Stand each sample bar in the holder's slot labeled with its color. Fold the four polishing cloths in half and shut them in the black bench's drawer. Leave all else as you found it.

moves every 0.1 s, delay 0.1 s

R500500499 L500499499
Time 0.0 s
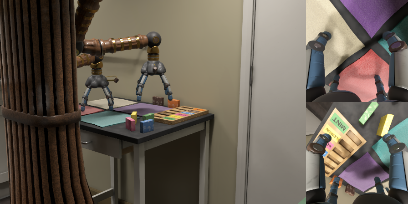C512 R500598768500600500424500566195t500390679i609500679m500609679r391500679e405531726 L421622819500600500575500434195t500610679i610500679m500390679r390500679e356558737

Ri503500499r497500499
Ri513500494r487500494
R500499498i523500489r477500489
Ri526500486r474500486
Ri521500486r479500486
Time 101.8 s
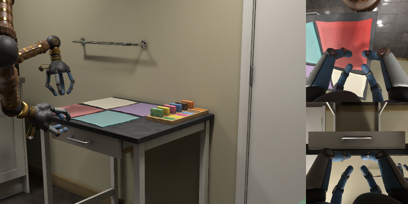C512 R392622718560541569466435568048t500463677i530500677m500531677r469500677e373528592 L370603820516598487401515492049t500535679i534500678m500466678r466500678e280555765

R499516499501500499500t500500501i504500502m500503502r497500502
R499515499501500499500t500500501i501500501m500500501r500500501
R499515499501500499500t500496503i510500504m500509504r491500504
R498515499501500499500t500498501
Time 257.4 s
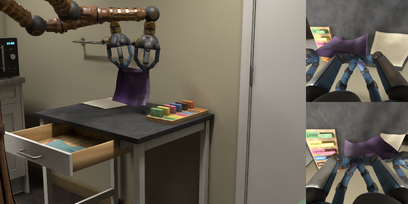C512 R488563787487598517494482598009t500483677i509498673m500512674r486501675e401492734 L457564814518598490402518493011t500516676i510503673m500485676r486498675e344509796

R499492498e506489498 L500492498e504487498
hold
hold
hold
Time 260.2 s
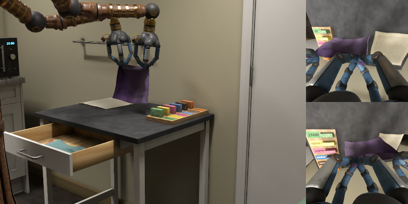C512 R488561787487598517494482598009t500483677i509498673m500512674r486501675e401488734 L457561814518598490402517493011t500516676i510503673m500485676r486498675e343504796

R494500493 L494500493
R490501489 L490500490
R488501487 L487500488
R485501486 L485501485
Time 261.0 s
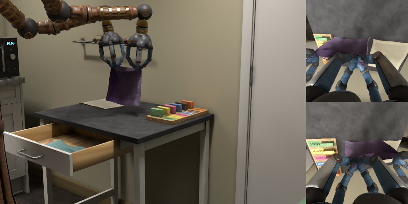C512 R478563777486598517494483598009t500483677i509498673m500512674r486501675e389492732 L446563804518598489402517492011t500516676i510503673m500485676r486498675e334512794

R474503475498500501500t500515491i485502490m500482489r519499488e478509494 L473503476499500501500t500486492i484497490m500521487r520502488
R473504474t500518489i482502487m500479486r523499485e477510493 L472504474t500483490i480497486m500525483r524502484
R474504474t500521487i478502484m500475483r526499481e478510492 L473504475499501501500t500480487i476497482m500529479r528502480
R474504474499500501500t500523484i475502480m500472479r530499477e478509491 L473504475499501502500t500478485i473497479m500532476r532502477
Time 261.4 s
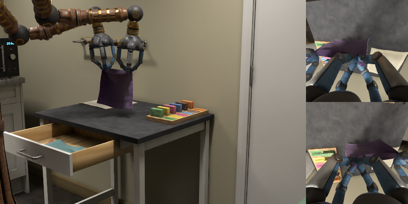C512 R466564766486598515494484598007t500484676i509498673m500511673r487501675e376497729 L434565794518598489402517492010t500515676i509503673m500486676r487498675e323521791

R474504474t500526482i471502477m500469476r533499474e478509490 L473504475t500475482i470497475m500535471r535502472
R474505474498499501500e477503493 L472504475499500501500
R473504475e476491498 L472503476499500501500m500535472e479513491
R472503475499500501500e475490497 L472503476r534502473e476503500
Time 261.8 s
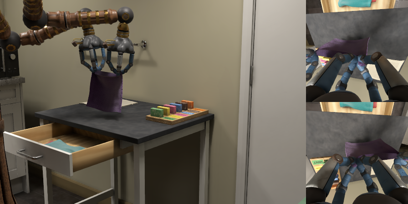C512 R454566756485598514494485599006t500485676i508498672m500510673r487501674e364500725 L422567784517598488402516492009t500514676i509503673m500486676r487498675e313529785

R472503475e475498491 L472503476e472493508
R472504476e475504488 L471503476e472493508
R472504476e475505486 L470503476e473499501
R472504476e475504486 L471504477e473496503
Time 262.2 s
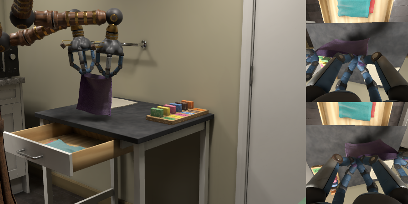C512 R442568746485598514494485599006t500485676i508498672m500510673r487501674e351498721 L410568774517598488402516492009t500514676i509503673m500486676r487498675e300529785

R472503476e475503485 L471504477e474494504
R472504476e475502484 L471504477e475500497
R472504476e475501483 L471504477e476505490
R473505476e476500483 L472505477
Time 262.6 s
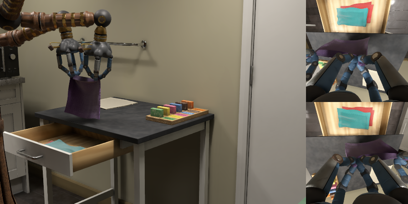C512 R429570736485598514494485599006t500485676i508498672m500510673r487501674e338500713 L397570764517598487402516492009t500514676i509503673m500486676r487498675e288530784

R474507477e477490489 L472507477
R475510477e478481494 L474510478
R476513478e479487490 L475513479
R478517478e481498484 L477517479
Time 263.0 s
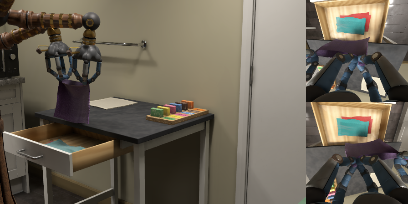C512 R418574726484598514494485599006t500485676i508498672m500510673r487501674e327496707 L386574754517598487402516492009t500514676i509503673m500486676r487498675e276532778

R479519479e482502482 L478519479
R480521479 L479521480
R480523479 L479523480
R482522480 L481523481
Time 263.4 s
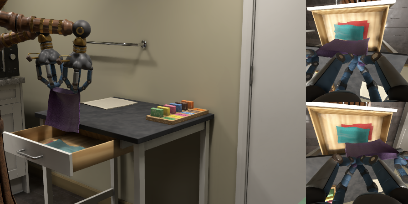C512 R408583717484598514494485599006t500485676i508498672m500510673r487501674e318496699 L376583745517598487402516492009t500514676i509503673m500486676r487498675e266533773

R483520482e488500486 L482521483
R486517484e491491496 L484518485
R488515486e495485504 L487515487
R490513488e496489502 L489513489
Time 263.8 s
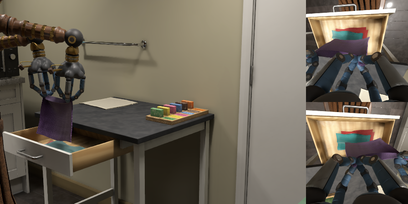C512 R401591710484598514494485599006t500485676i508498672m500510673r487501674e313495694 L369591738516598487402515492009t500514676i509503673m500486676r487498675e257531770

R491511489e495496496 L490512491
R492508491 L492509492
R495505493 L494506494
R498502495
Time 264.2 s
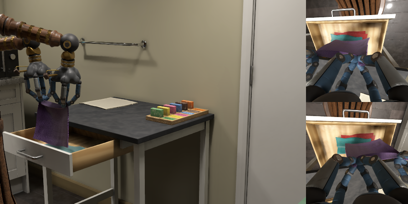C512 R397596707484598514494485599005t500485676i508498672m500510673r487501674e311493693 L365596735516598487401515492009t500514676i509503673m500486676r487498675e254530769

Rt500522485i475502481m500473480r530499478 L499501499
R501500499t500525482i472502477m500469476r533499474
hold
hold
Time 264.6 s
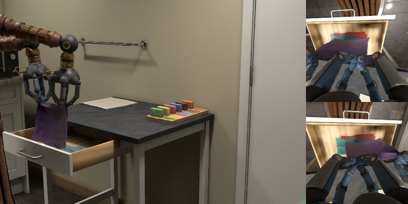C512 R397597706484598514494485599006t500485676i508498672m500510673r487501674e310493692 L364597734516598487401515492009t500514676i509503673m500486676r487498675e253529769

R500499498
hold
hold
hold
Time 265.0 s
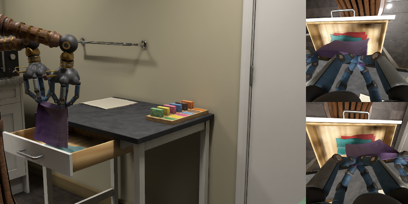C512 R397596706484598514494485599005t500485676i508498672m500510673r487501674e310493692 L364597734516598487401515492009t500514676i509503673m500486676r487498675e253529769

hold
hold
hold
hold
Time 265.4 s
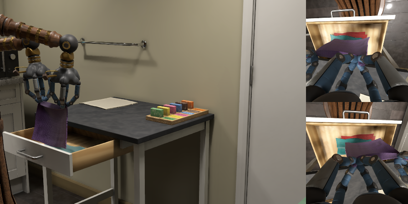C512 R397596706484598514494485599005t500485676i508498672m500510673r487501674e310493692 L364597734516598487401515492009t500514676i509503673m500486676r487498675e253529769

hold
hold
hold
hold
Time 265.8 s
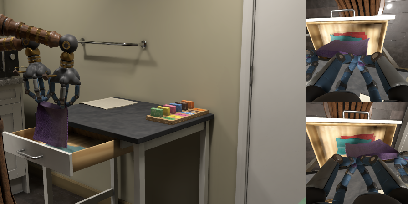C512 R397596706484598514494485599005t500485676i508498672m500510673r487501674e310493692 L364597734516598487401515492009t500514676i509503673m500486676r487498675e253529769

hold
hold
hold
hold
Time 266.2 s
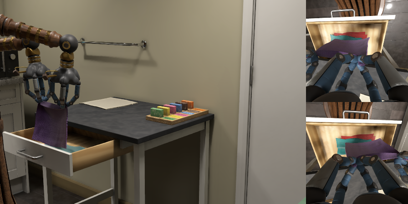C512 R397596706484598514494485599005t500485676i508498672m500510673r487501674e310493692 L364597734516598487401515492009t500514676i509503673m500486676r487498675e253529769

hold
hold
hold
R500501498e502496505 L500502499
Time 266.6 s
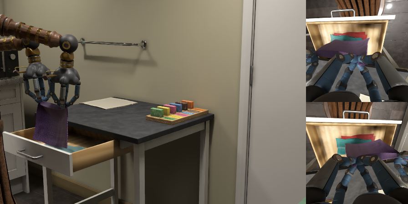C512 R397596706484598514494485599005t500485676i508498672m500510673r487501674e310493692 L364597734516598487401515492009t500514676i509503673m500486676r487498675e253529769

R499504496e503493509 L499505498
R498507495e503492509 L499507498
R497509495e502494506 L498510499
R497511495e502499502 L499513499
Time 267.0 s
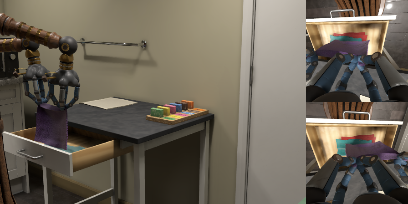C512 R396599705484598514494485599005t500485676i508498672m500510673r487501674e311491695 L364599734516598487401515492009t500514676i509503673m500486676r487498675e253530769

R498513496e501504499 L500514500
R501514498e502507498 L502514502
R503514502501500499500e504508499 L504515504501500499500
R506513505 L506514506
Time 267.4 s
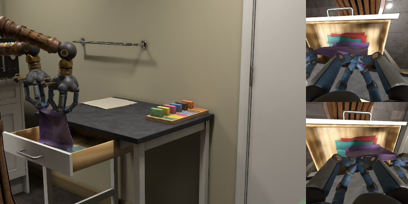C512 R395605705484598514494485599005t500485676i508498672m500510673r487501674e312492695 L365606734516598487401515492009t500514676i509503673m500486676r487498675e253530768

R508513506501500499500 L506514508502500499500
R509513507502500499500 L507513508
R509513508502500498500 L507513508502500499500
R509513508 L508513509502500499500
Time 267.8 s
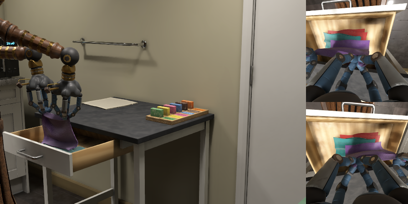C512 R398611708486598516494483598005t500485676i508498672m500510673r487501674e315496696 L367612738518598488402517492009t500514676i509503673m500486676r487498675e254531768

R509512509501500499500 L508512509502500499500
R509512509502500499500 L508512509502500499500e503504497
R510512509502500498500 L508512509502500498500
R510512509502500498500 L508512510
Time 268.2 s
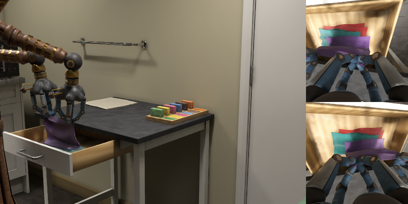C512 R402617713487598518494482598005t500485676i508498672m500510673r487501674e319500696 L371617742519598491402519492009t500514676i509503673m500486676r487498675e257533767

R509512509502500498500 L508512510502500499500
R509512508 L508512509502500499500
R509511508502500499500 L508511509502500499500
R508510507502500499500e507505503 L507509508
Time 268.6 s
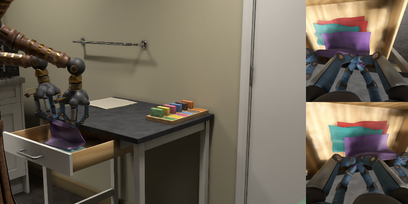C512 R406622717489597519493480598005t500485676i508498672m500510673r487501674e322505697 L375623746521598493402520493009t500514676i509503673m500486676r487498675e259534767

R506508505 L505508507501500499500
R505505503501500499500 L504506505
R503504502 L503504503501500499500
hold
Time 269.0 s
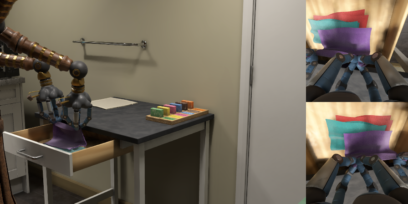C512 R409626720490597521493478597005t500485676i508498672m500510673r487501674e325507698 L377626749522597493403522493009t500514676i509503673m500486676r487498675e261535766

L500500501501500500500t500476483
R501499499
hold
hold
R499501497 L498501498
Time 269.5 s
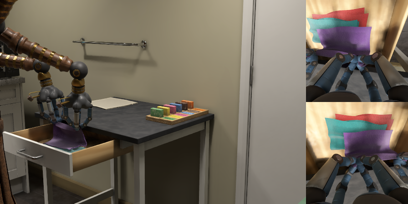C512 R409626720490597521493478597005t500485676i508498672m500510673r487501674e325507698 L377627749522597494403522493009t500514676i509503673m500486676r487498675e261535766

R498503496 L497503496
R497506495499500500500 L496505494499500501500
R496508493498500501500 L494507493
R495509492 L493508492499500501500
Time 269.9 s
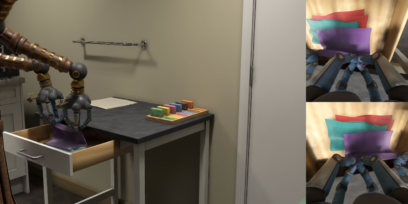C512 R408628720490597521493479597005t500485676i508498672m500510673r487501674e325508697 L376628748522597493403521493009t500514676i509503673m500486676r487498675e261535766

R495509492499500501500 L493509491499500502500
R496510492499500501500 L494509491499500502500
R496511493498500501500 L494510491498501501500e499503496
R496511494498500502500 L494511493498500501500
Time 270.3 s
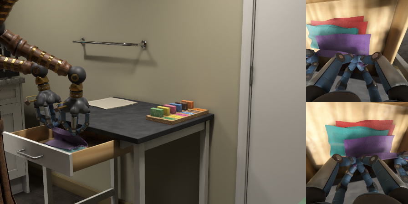C512 R406632717488598519493480598005t500485676i508498672m500510673r487501674e326510696 L373632744520598492402519492009t500514676i509503673m500486676r487498675e261536765

R496511494t500523484i474502479m500472479r530499477 L494511494499500502500
R497511494499500501500t500524483i473502478m500471478r531499476 L496511494499500502500
R497511495498500501500t500525482i471502477m500469476r533499474 L496512494498500502500
R498511496498500501500e507503503 L496512494
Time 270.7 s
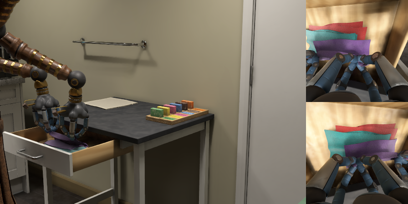C512 R404637715486598516494483598006t500485676i508498672m500510673r487501674e327512695 L371637742518598489402517492009t500514676i509503673m500486676r487498675e261537764

R498511496498500501500 L497510495499500501500
R499508496499500501500 L497508497499500501500
R499505497t500521486i477502482m500475482r527499480 L498505498
Rt500520487i478502484m500476484r526499482 L499502498
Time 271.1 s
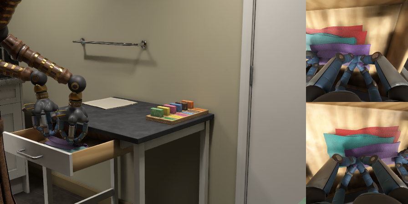C512 R403642713484598514494485599005t500485676i508498672m500510673r487501674e329513696 L370642740516598487402515492009t500514676i509503673m500486676r487498675e262538763

Rt500523485i475502481m500473480r530499478
Rt500522485r529499479 Lt500478485i472497479m500533475r532502476
Rt500517489i482502487m500480487r522499485 Lt500483489i479497485m500526482r525502483
Rt500512493i489502493m500487493r515499491 Lt500488493i486497491m500519488r518502489
R499500497t500510494i491502495m500489494r513498493 L498500497t500491495i490497494m500515491r514502492
R497500494t500511494 L496500495
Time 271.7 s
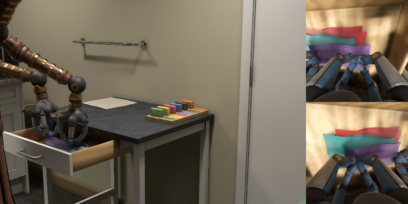C512 R403643713484598514494485599007t500484677i509497673m500511674r487502675e329514695 L369643740516598487401515492010t500515676i509503674m500486676r487498675e262538763

R495500493i490503494r514498492 L495500494i489497493
R495500494 L495500494i489497493
R498500496t500507495i497503497m500495497r508499495 Lt500495497i496497497m500509494r508503495
Rt500496499i509503502m500507502r496498500 Lt500505500i508497502m500497499r496503500
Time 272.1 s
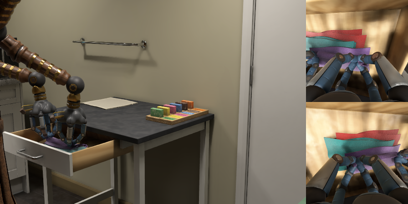C512 R401643711484598514494485599008t500484678i509497674m500511674r486502676e328513694 L368643738516598487401515492010t500515677i510503674m500485676r487497675e261538763

Rt500490501i517503505m500515504r487498503 Lt500511502i516497504m500488502r487503503
Rt500490501i518502505m500516504r486498503 Lt500511502i517498505m500486504r486503504
Rt500492502r489499503 L500499498t500509501m500489503r487502503
Rt500497500i505500501m500505501r496500501 Lt500503500i505500501m500496501r495500501
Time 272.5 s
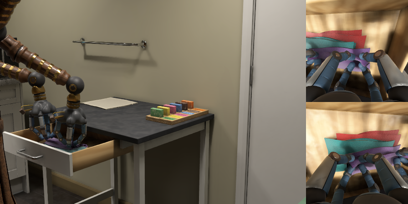C512 R401643711484598514494485599029t500474678i523500677m500524677r476500678e328514694 L367643738516598487401515492030t500526679i523500678m500476678r476500678e261537763

Li501500500r499500500
Rt500498500i503500500m500503500r497500500 Lt500502500i503500500m500497500r498500500
R499498498t500495500i506500500m500505500r494500500 L499498498t500505500i506500500m500494500r495500500
R498497497t500497500i503500500m500503500r497500500 L498497497t500502500i503500500m500497500r497500500
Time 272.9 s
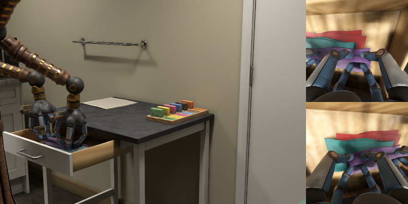C512 R401643711484598514494485599040t500470679i530500678m500530678r471500679e328514694 L367643738516598487401515492040t500530679i529500679m500471679r470500679e260537763

R497496496t500493500i507500500m500507500r493500500 L498496496t500506500i507500500m500493500r493500500
R497496496t500497500i503500500m500503500r497500500 L498496496t500503500i503500500m500497500r497500500
R498496497t500493500i508500500m500508500r492500500 L498496496t500508500i508500500m500492500r493500500
R499497497t500494500m500507500r493500500 L499496497t500506500i507500500m500493500r494500500
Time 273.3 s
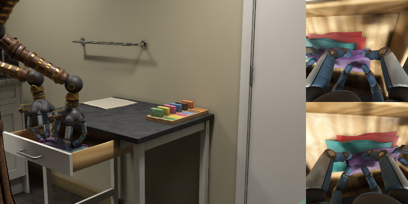C512 R400641710485598514494485599052t500464679i536500678m500535678r465500679e326513694 L366642737516598487401515492051t500536679i535500679m500465679r464500679e260537763

Ri505500500
L500499498
hold
hold
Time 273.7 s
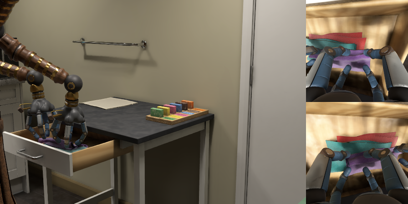C512 R399641709484598514494485599064t500458679i541500678m500542678r458500679e326512694 L366641736516598487401515492063t500541679i542500679m500458679r459500679e259537763

R500495498 L500496499
R500491498 L500491499
R500488499 L499488499e497498500
R499487499 L499487499e496498500
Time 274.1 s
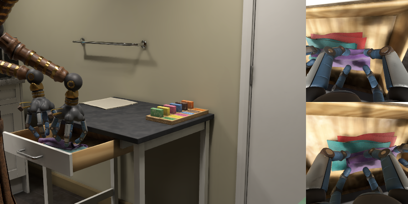C512 R400638709485598514494485599064t500458679i541500678m500542678r458500679e325511694 L366638736516598487401515492064t500541679i542500679m500458679r459500679e259536763

R499486499 L500486498e497497502
R500486498 L500486498e497497503
R500488498 L500488498e498498502
R500491499 L500491499
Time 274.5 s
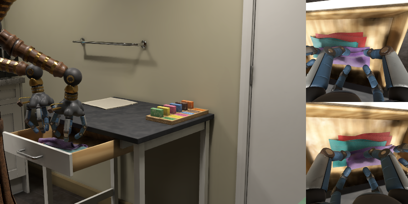C512 R399632709485598514494485599064t500458679i541500678m500542678r458500679e323508694 L366633736516598487401515492064t500541679i542500679m500458679r459500679e257535764

R500495499 L500494499
hold
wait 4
R499500499
hold
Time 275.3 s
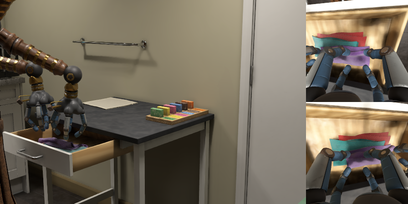C512 R399631709484598514494485599064t500458679i541500678m500542678r458500679e322507695 L366631736516598487401515492064t500541679i542500679m500458679r459500679e257535764

hold
hold
R500500499500500501500 L501500497499500501500
R501500498499500501500 L502501496499500502500
R501499497499500501500 L503503495500500503500
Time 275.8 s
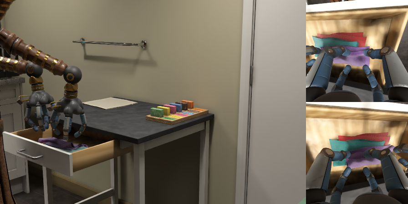C512 R399631709484598514494485599064t500458679i541500678m500542678r458500679e322507695 L366631735515598486401514492064t500541679i542500679m500458679r459500679e257535764

R500499496499500501500 L504504493499500503500
R500500495498500501500 L505505492499500504500
R500500495498500502500 L505505492499500504500
R500499495498500502500 L505505491499501504500
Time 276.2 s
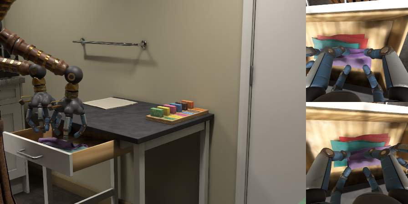C512 R399631708483598511494487599064t500458679i541500678m500542678r458500679e323507695 L367633733511598485401509492064t500541679i542500679m500458679r459500679e262537764

R500499496498500502500 L505505492499501504500
R499500496 L505506492499500504500
R499500496499500501500 L504506492499500504500
R499500496498500502500 L503507493499500504500
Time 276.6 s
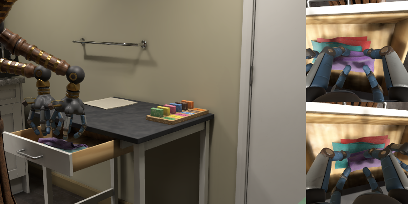C512 R399631706480598509495490599064t500458679i541500678m500542678r458500679e324508696 L369636730505598483400503492064t500541679i542500679m500458679r459500679e268541762

R499499496498500502500e505498507 L502508494
R499499496498500502500 L502510495500500501500
R498500497498500502500 L501511496500500501500
R498500497 L500510497e502503494
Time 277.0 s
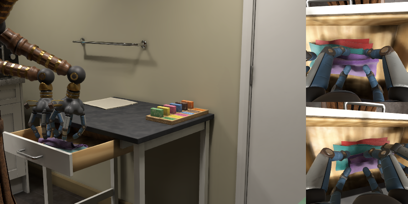C512 R398631705477597506495493600064t500458679i541500678m500542678r458500679e326507698 L370640728501598482400499492064t500541679i542500679m500458679r459500679e272543760

R498500497499500501500 L499509498
R499499498499500501500 L499507498
R500500498499500501500 L499505498
R500500499 L500502499
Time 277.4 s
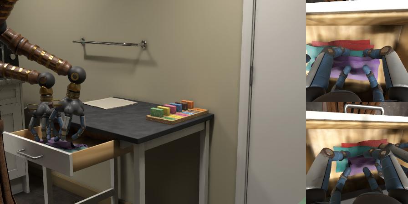C512 R397631704476597504495495600064t500458679i541500678m500542678r458500679e327507699 L370644727500598482400499492063t500541679i542500679m500458679r459500679e273544759

L500501499
Lr499500500
hold
R501498498 L500498499
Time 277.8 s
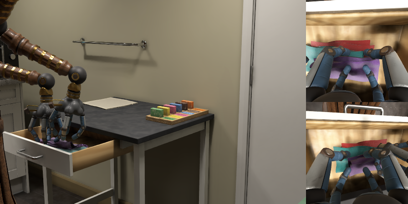C512 R397631704475597503495495600064t500458679i541500678m500542678r458500679e327507699 L370645727500598482400499492063t500541679i542500679m500458679r459500679e273544758

R506495494501500499500 L502492498m499500500
R513491491502500498500 L504486496
R518488488503500498500 L509487491501500501500
R520486487503500498500 L514492487502500502500
